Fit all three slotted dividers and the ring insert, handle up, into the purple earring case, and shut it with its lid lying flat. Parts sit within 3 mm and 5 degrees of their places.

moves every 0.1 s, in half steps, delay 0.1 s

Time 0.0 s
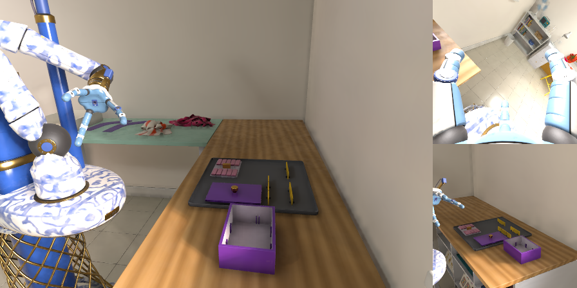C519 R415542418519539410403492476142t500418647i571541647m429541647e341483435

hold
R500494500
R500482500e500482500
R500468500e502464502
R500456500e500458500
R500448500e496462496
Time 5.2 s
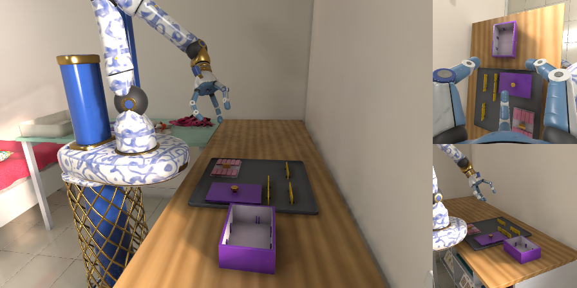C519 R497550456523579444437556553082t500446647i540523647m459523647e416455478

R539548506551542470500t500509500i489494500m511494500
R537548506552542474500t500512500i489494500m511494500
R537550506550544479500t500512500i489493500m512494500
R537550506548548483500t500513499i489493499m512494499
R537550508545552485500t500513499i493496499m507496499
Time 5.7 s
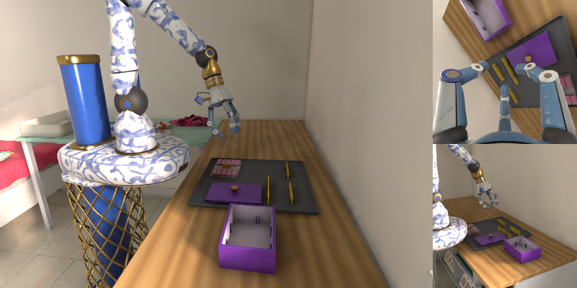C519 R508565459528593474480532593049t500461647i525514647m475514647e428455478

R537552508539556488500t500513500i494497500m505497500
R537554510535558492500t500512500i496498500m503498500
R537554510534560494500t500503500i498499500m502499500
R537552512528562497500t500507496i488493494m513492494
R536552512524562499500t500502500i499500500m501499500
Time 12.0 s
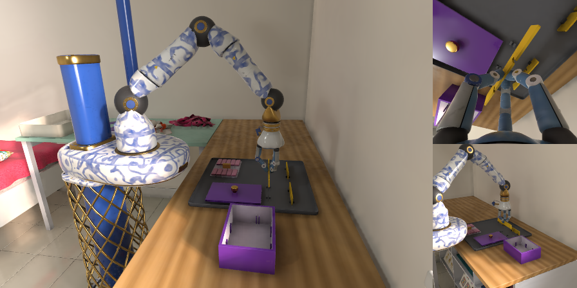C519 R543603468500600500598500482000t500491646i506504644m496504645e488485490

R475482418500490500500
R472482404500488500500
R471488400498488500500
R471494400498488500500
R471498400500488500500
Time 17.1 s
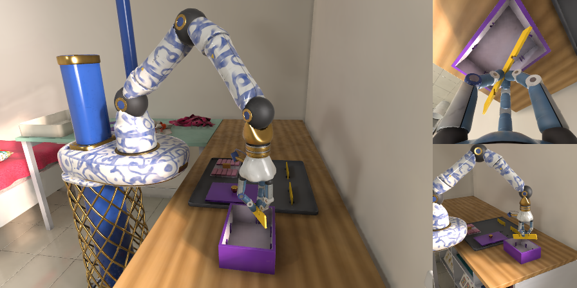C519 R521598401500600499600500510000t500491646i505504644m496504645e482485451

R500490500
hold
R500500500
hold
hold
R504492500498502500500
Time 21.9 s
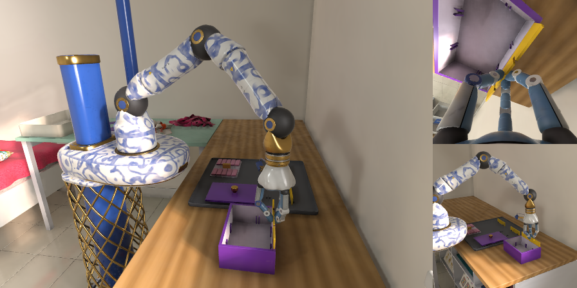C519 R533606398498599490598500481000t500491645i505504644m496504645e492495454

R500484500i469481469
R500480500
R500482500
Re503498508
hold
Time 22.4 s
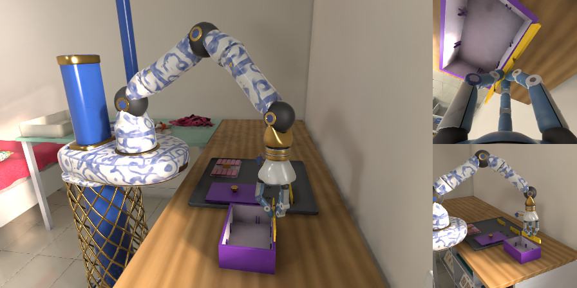C519 R533602398498599490598500481000t500491645i505504644m496504645e491493455

hold
hold
hold
R494498503502498500500
R490500503502494500500
R480500502504486500500
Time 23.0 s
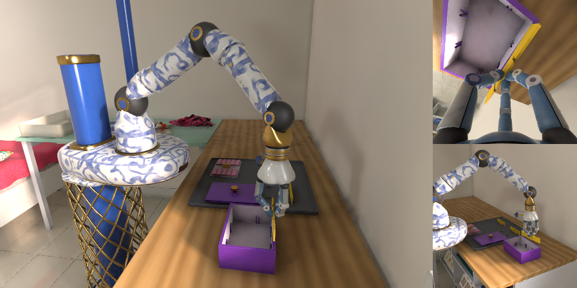C519 R532602398498599490598501482000t500491645i505504644m496504645e491493456

R474500503508480499500
R470500503510478499500
R468502505508476499500
R472502505506480499500
R478500502506484499500
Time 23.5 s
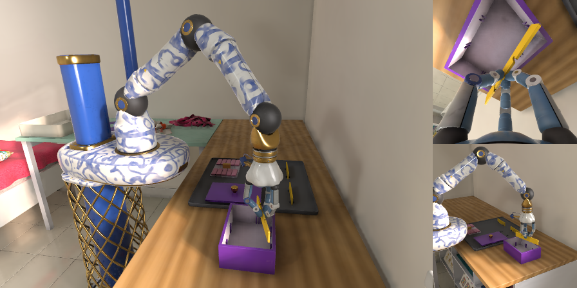C519 R524603400500600496600501502000t500491645i505504644m496504645e486489451

R486498501504490500500
R490500501502494500500
R494500501
hold
hold
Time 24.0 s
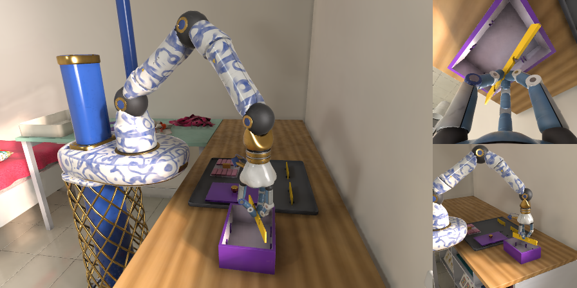C519 R521603400500600499600500509000t500491645i505504644m496504645e483487449

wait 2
R500508502
R498518504
R498524502
R498526500500504500500
R500520500500512500500
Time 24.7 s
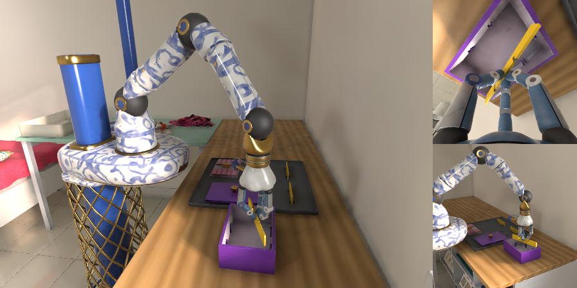C519 R521606401500600499600500509000t500491645i505504644m496504645e484488448

R500514500500520500500
R500512500500526500500
R498510498500526500500
R498508498500522500500
R500506500500518500500
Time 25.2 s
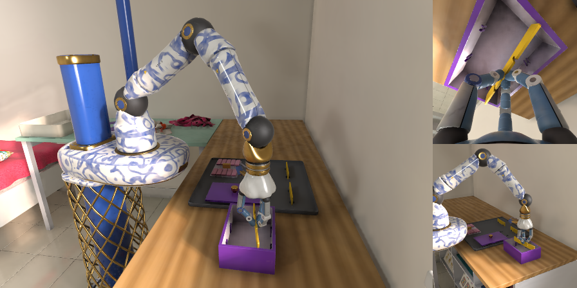C519 R521610400500600499600500490000t500491645i505504644m496504645e487491448

R500504500500512500500
R500502500500506498500
R500500500500504498500
hold
hold
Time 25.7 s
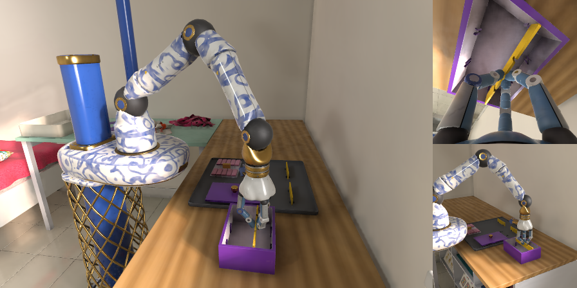C519 R521612400501600499598499479000t500491645i505504644m496504645e487492448

hold
hold
R500502500
R502506500
R502510500
R500510500
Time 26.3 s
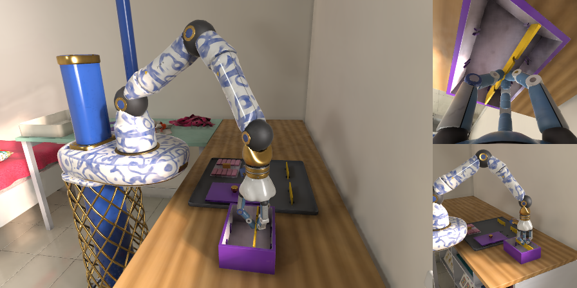C519 R521613400500600499598499479000t500491645i505504644m496504645e488492448

R500510500
R500512500
R500512500
R500510500
R500510500
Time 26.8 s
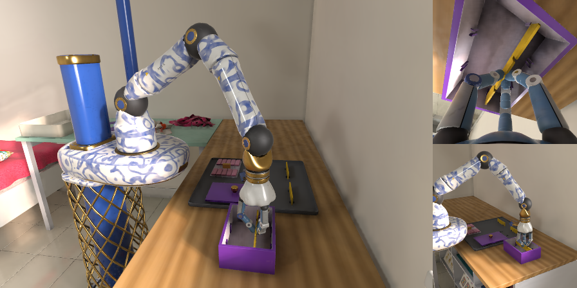C519 R521616400500600499598500480000t500491645i505504644m496504645e489494447

R500510500
R500510500
R498510500
R498512500
R500512500
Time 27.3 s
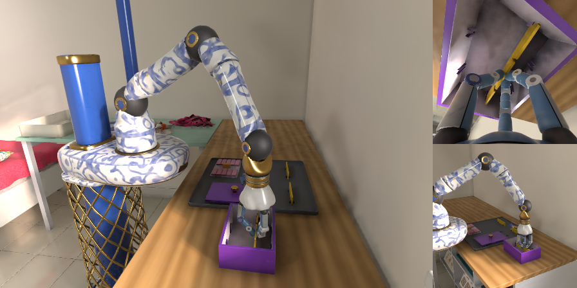C519 R521619400500600499598499480000t500491645i505504644m496504645e489496446

R500510500
R500506500
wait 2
Rt500520488i477486482m523485480
Rt500505498i494496497m506496497
Rt500499500i501500500m499500500
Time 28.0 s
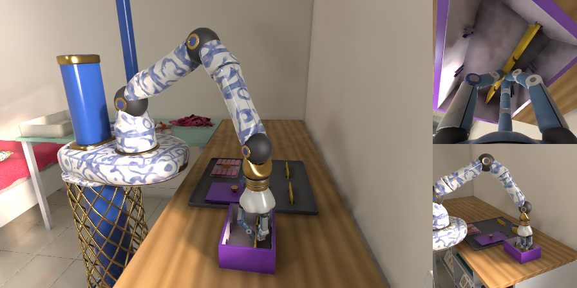C519 R521621400500600499598499480001t500490646i506505645m495505646e490498446

Rt500499500i501501500m499500500
Rt500498499i501500499m499500499
Rt500498499i501500499m499500499
Rt500495500i504502500m493503500
Rt500494501i506502501m491504500
Rt500496501i506502502m490503501
Rm495501500
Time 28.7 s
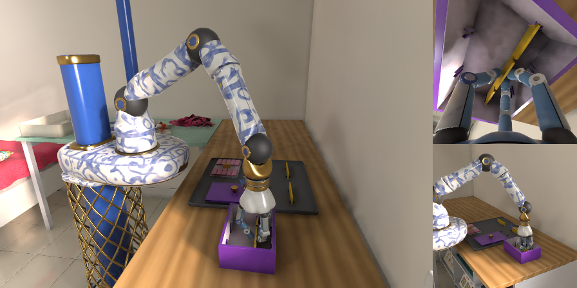C519 R521621400500600499598499480012t500484646i510507645m489508646e490498446

R500496500m499500501
R500486500
R500472500i501500500e498486514
R500454500
R500442502500498500500
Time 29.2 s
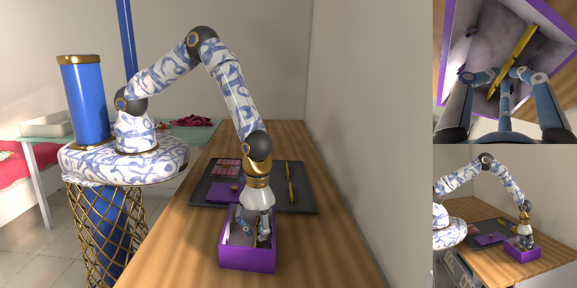C519 R521616400501600499598499479019t500482647i514508647m485509647e489494448

R500438504498492498500
R503444514495486492500
R509460527486472481500
R514476539479458474500
R515484545475452473500
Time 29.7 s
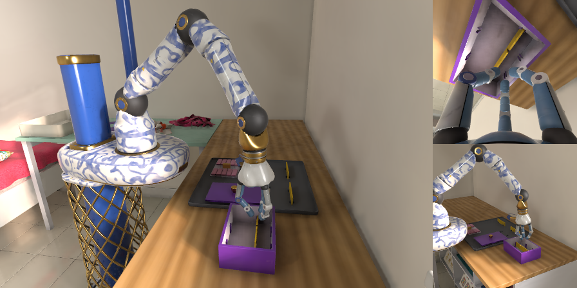C519 R522603404509599494599491492019t500482647i515508647m485509647e482483453

R515488551471450475500
R520488558470446479500
R525490566472444485500
R530494573475442491500
R533496581475442497500
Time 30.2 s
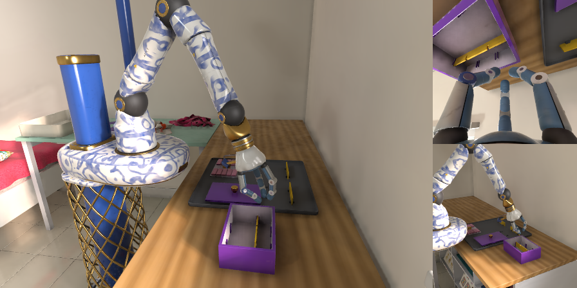C519 R529600419536591480586476546019t500482647i515508647m485509647e470473452

R535498587478442500500
R538498589480440504500
R538500589483440506500
R538500590483440506500
R538500592481440508500
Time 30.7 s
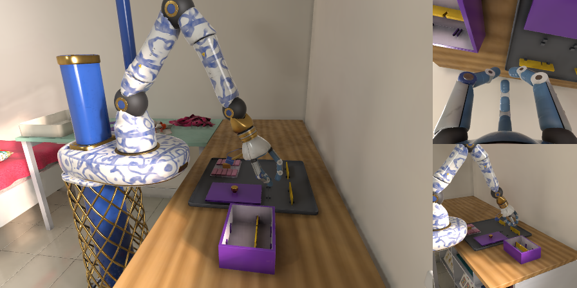C519 R539599442545588486546491589019t500482647i515508647m485509647e473473462

R538500590481440510500
R538498590481440510500
R538498589481440512500
R538500589481440514500
R539500586483440514500e522518536
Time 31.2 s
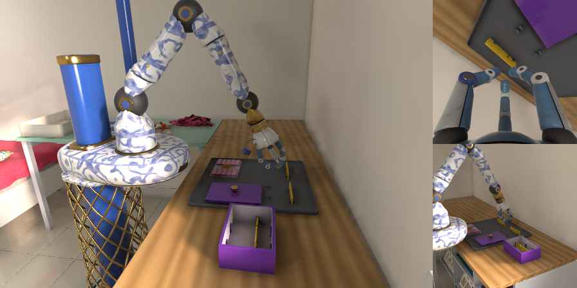C519 R550599468542591495488511599019t500482647i515508647m485509647e479475476

R537500587485440514500e525524527
R537504587486440516500
R537510583486440518500
R537516581488440519500
R534522577490442521500
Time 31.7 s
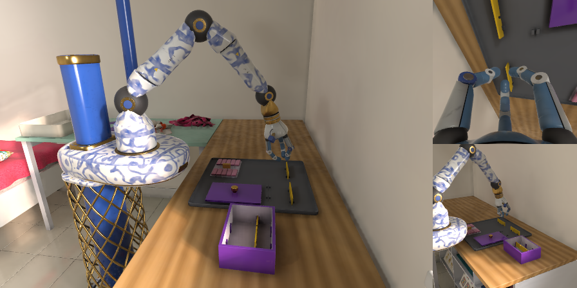C519 R562601494526597501429518569019t500482647i515508647m485509647e489486484

R532526571492444521500
R527526562494452519500
R521526550496460517500
R518524538498468514500
R515520527497476512500
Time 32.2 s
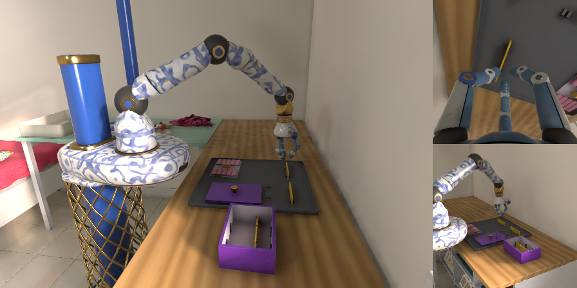C519 R569607510507600501405506531019t500482647i515508647m485509647e499502487

R508514517499484508500
R503508512500492504500
hold
hold
hold
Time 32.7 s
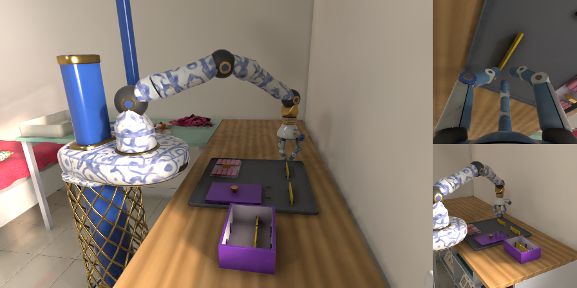C519 R571611515499600500402499518019t500482647i515508647m485509647e503511490

hold
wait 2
R502508498500498500500
R502516498
R502524496
R502530496
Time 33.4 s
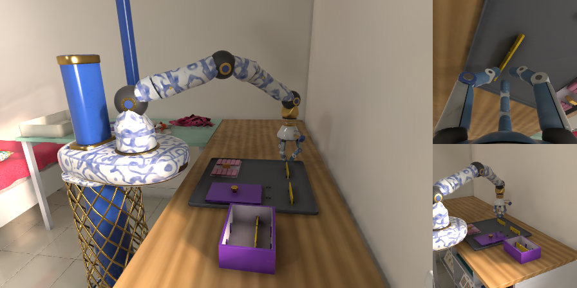C519 R571613515500600500401500517019t500482647i515508647m485509647e503513490

R502530498
R500526500
R498520500
R500512500
R500506500
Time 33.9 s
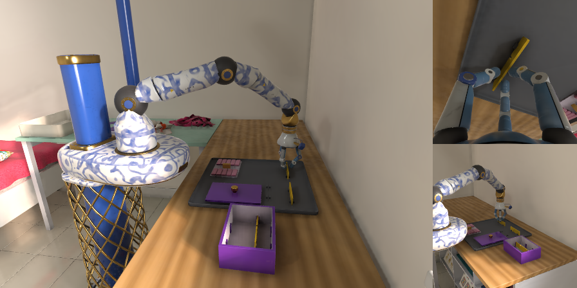C519 R571620514499600500401499517019t500482647i515508647m485509647e505517490

hold
hold
hold
Rt500505500i495498500m505497500
hold
Rt500505500i495498500m505497500
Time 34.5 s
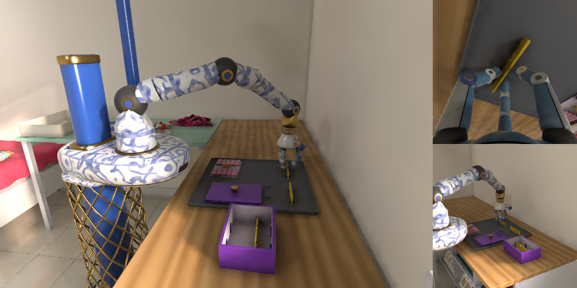C519 R571621514500600500401500517015t500484647i513508647m487508647e505518490

Rt500505500i495497500m505497500
Rt500505500i495497500m505497500
Rt500501500i495497500m506496500
Rt500499499i495496499m500499499
Rt500513493i485490490m515490489
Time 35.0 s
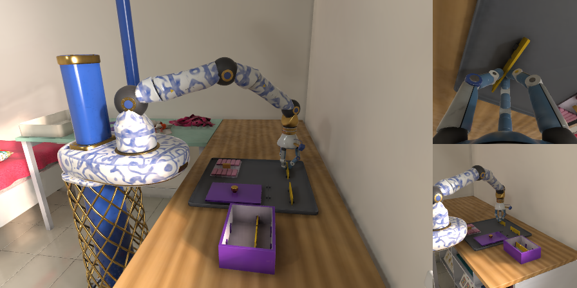C519 R571621514500600500401500517004t500488648i507505648m493505648e505518490

Rt500526484i473483476m528483475
Rt500534477i466480464m536479463
R500494500t500531478i467480464
R500486500
R500472500
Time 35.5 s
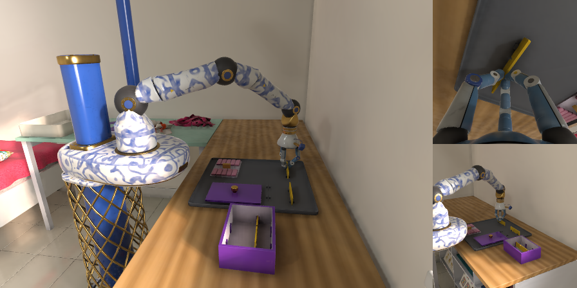C519 R571620514500600500401500517000t500491646i504504646m494504646e505518490

R500458500
R500458498
R500470498
R500484500
hold
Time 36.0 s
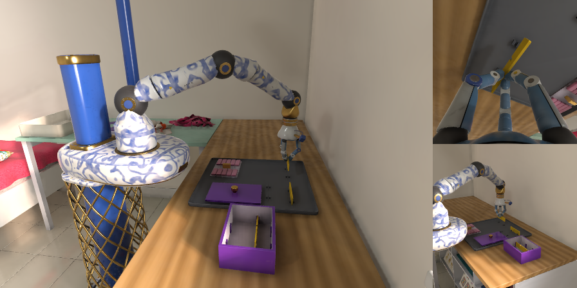C519 R571611514500600500401500517000t500491646i504504646m494504646e503512489

hold
hold
R497496494500508500500
R495490488500518500500e492482503
R490482479500532500500
R485476471500546500500
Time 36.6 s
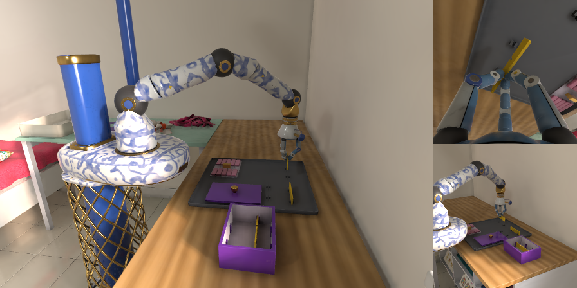C519 R571610513500600500403500524000t500491646i504504646m494504646e503510489

R482472462498558502500
R479470456498564502500
R477472452500566502500
R474476446500566502500
R472480443498568502500
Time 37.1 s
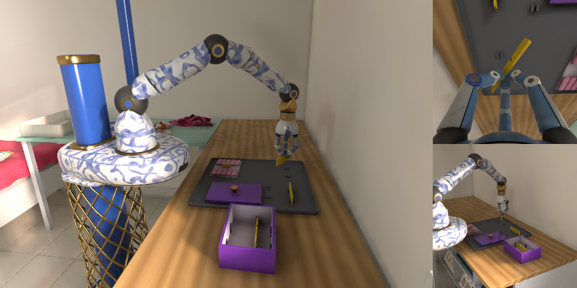C519 R565603502500600500430500571000t500491646i504504646m494504646e497498486

R472484441498568502500
R469488437498566502500
R469490433500566502500
R468494429500566502500e481476490
R464498425498566502500
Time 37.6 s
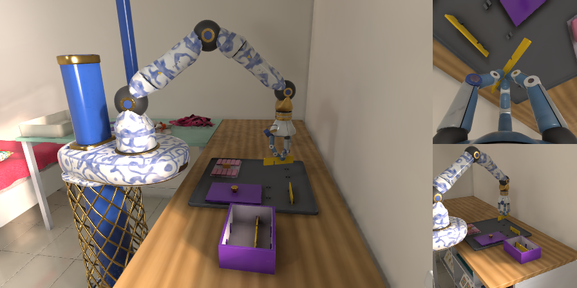C519 R557599485500600500488500599000t500491646i504504646m494504646e491488482

R464498425498566502500
R464498423498566502500
R464500423498566502500
R463500421500566502500
R463500421500566502500
